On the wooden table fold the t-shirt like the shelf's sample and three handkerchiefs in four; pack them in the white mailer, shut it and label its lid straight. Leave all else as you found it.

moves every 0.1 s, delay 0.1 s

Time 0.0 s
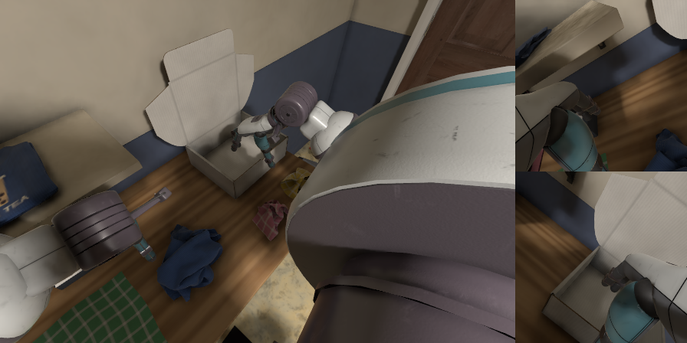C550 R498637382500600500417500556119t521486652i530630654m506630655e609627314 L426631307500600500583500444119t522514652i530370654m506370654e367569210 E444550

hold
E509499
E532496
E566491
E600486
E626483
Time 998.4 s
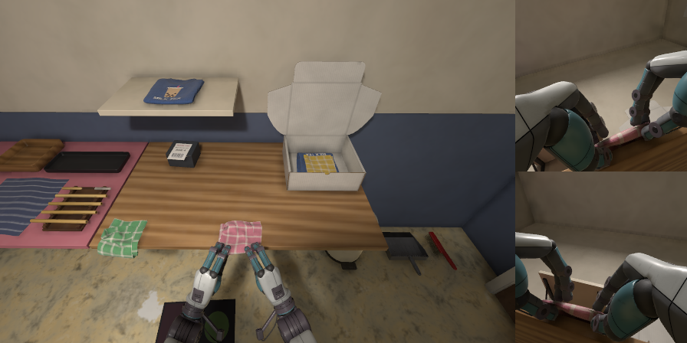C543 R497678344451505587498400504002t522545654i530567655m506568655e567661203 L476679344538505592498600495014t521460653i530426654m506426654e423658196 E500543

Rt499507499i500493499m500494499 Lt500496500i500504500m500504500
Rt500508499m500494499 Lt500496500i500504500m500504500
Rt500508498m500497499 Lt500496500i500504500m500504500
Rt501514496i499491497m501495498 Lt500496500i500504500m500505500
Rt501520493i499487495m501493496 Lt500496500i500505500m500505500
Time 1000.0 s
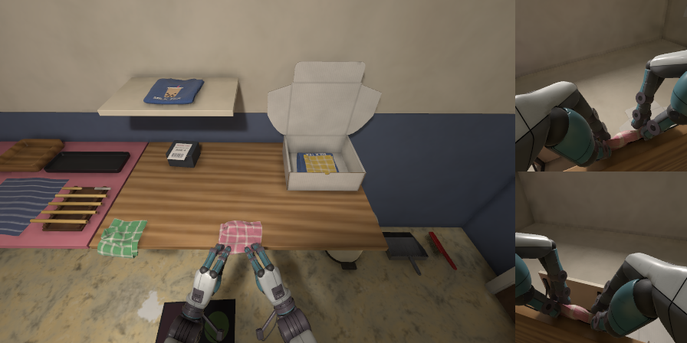C543 R497678344451505587498400504000t522545655i530564655m506565656e567661203 L476679344538505592498600495000t521455654i530435656m505436655e423658196 E500543

R500481506489501500500 L499480507490500500500
R500478508486500500500 L499476508487499500500
R501475511486500500500 L500473510486499500500
R501476512487500500500 L501475511487500500500
R500477513488501500500 L500476514488500500500
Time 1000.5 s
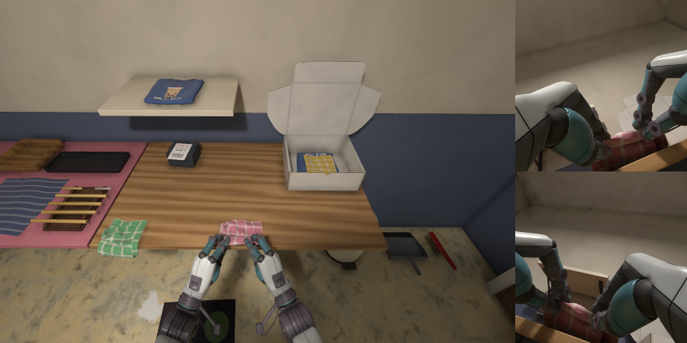C543 R497669349451524584497403526000t522545655i530564655m506565656e571660198 L476669349538525589498597474000t521455654i530435656m505436655e418656190 E500543

R500477515488501499500 L499476516488500500500
R500477516488500500500 L499476517488500499500
R500477517489500500500 L500477517489500500500
R501478518489500500500 L501478517489499500500
R501478518489500500500 L500478518489499500500
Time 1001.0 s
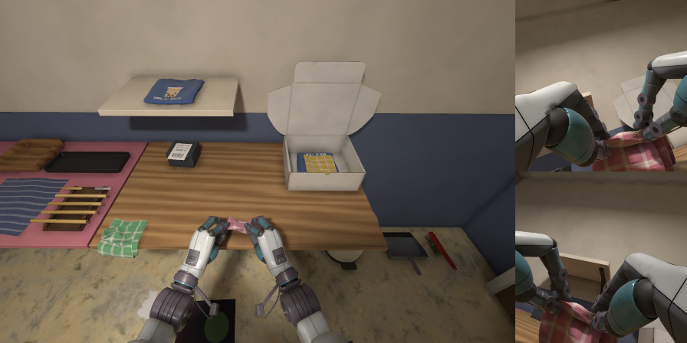C543 R496658357451541577497411546000t522545655i530564655m506565656e573661202 L476658357538543582498589454000t521455654i530435656m505436655e416656195 E500543

R501479518489500500500 L500478518489500500500
R501479519490500500500 L500479518490500500500
R501479519490500499500 L501479518490500499500
R502479518490501499500 L502479518490499500500
R503479518490501500500 L502479519490499500500
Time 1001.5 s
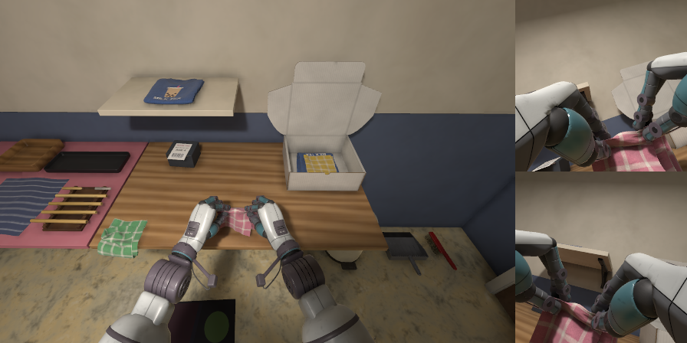C543 R497647366452555568497422562000t522545655i530564655m506565656e574662215 L476647366538558572499579438000t521455654i530435656m505436655e416658207 E500543

R503479518491500500500 L502479519490500500500
R503479519492500500500 L502479518492500500500
R503480519494500500500e505497532 L502479518494500500500
R503480518495500500500e511496533 L503480517495500500500
R505479518496500500500e511495532 L504479518496500500500
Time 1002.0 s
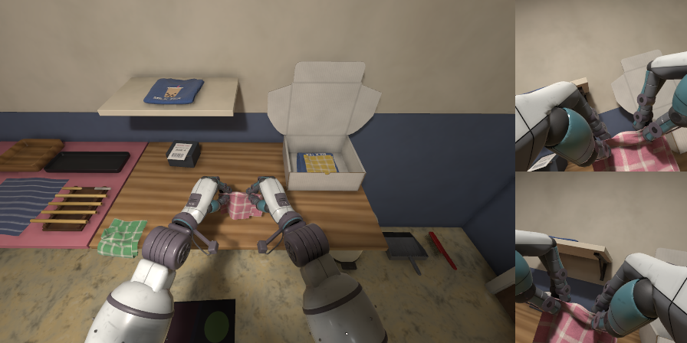C543 R498637375451564559497431573000t522545655i530564655m506565656e576661231 L478637375538568563499569427000t522455654i530435656m505436655e418659223 E500543

R505480518496500499500e507495530 L504480517496500500500
R505480518496500499500e504494529 L504480518496500500500
R504480517496500500500e503494529 L503480518496500500500
R505481517496500500500 L504480518496500500500
R505481518496500500500 L504480517496500500500
